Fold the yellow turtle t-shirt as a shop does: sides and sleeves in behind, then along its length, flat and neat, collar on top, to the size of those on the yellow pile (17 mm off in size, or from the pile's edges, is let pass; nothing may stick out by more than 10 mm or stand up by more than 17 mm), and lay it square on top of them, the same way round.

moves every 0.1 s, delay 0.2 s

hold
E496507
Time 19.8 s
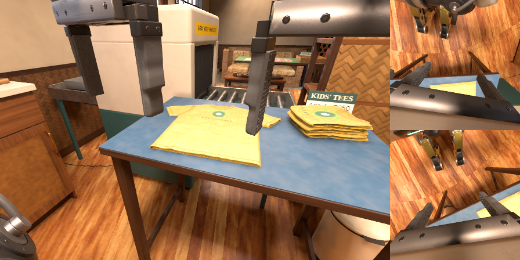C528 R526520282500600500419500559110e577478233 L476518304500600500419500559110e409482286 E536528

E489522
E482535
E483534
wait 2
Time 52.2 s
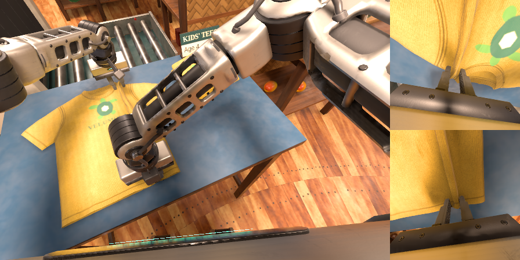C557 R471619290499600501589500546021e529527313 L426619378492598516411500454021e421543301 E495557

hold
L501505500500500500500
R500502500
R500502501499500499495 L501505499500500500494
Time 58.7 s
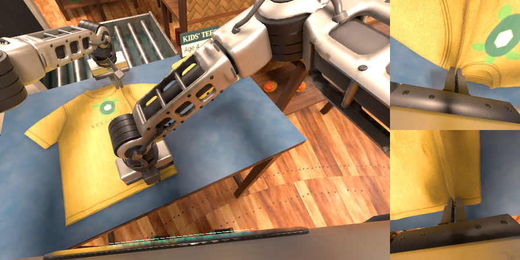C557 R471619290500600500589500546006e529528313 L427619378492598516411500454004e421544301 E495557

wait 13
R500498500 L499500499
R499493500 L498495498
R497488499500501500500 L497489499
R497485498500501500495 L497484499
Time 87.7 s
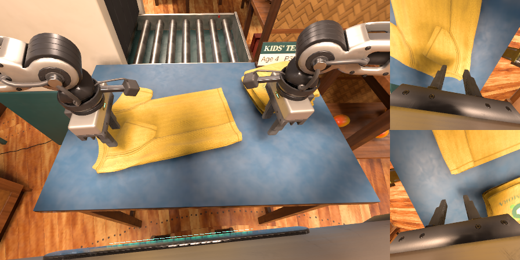C557 R546595317500600503491497600039e612526289 L448595309500600504509504400040e384525277 E495557

hold
L499500499
hold
hold
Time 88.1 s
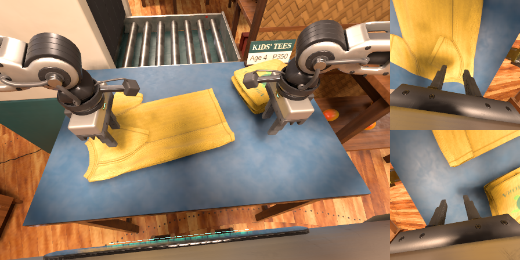C557 R546595318500600504491496600039e612526289 L448595309499600504509504400040e384525278 E495557

R499500501 L500500501
R494500506500499500500 L499500508500501500500
R488500513500498500500 L497500516500502500500
R483500519499498500500 L496501521499503500500
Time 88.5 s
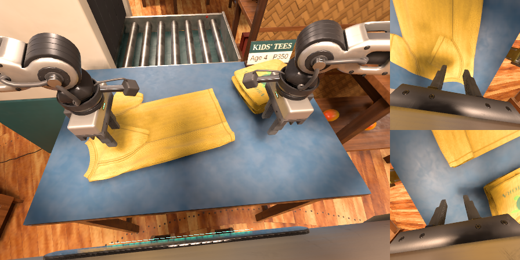C557 R546595318500600503491497600039e612526289 L448595309500600504509504400040e384525277 E495557

R481500521499497500497 L496501524499504500497
R480500523499497500500 L495501527499504500500
R479500526500497500500 L495501530499504500500
R478501528500497500500 L494502531499504500500
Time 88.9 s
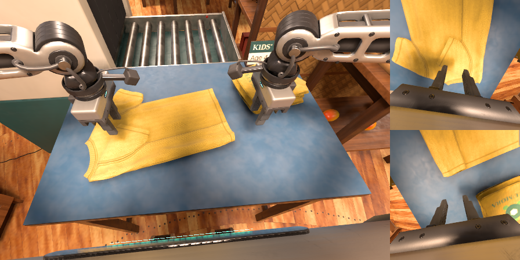C557 R539595326500600502487498599036e605527296 L446596318500600503504503400037e386525280 E495557

R478501529499496500500 L494503532500505500500
R479501529499496500500 L494504532500505500500
R480501529499496501497 L494504533499505500497
R481501530500496501500 L494505533499505500500
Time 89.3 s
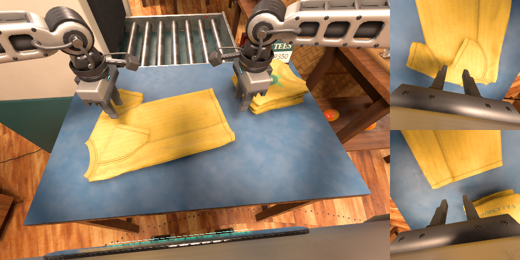C557 R529596338501600501482499598036e594527305 L444597332500600501497501400037e390526284 E495557

R482503530500496500500 L494506533500506500500
R483507530500497500500 L494508531500507500500
R484511529500497500500 L494510530500507500500
R486515528501498500500 L494513529501507500500
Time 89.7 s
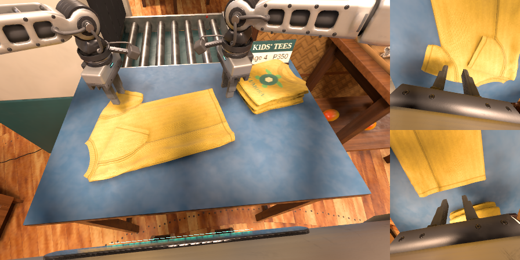C557 R521597351500600500477501597033e582529311 L441599346500600500489500401034e397528290 E495557

R488517526501498500500 L495514527501507500500
R490519524501498500500 L495515524500506500500
R491518522501498500500 L496515521500505500500
R492517519500498500500 L496513519501505500500
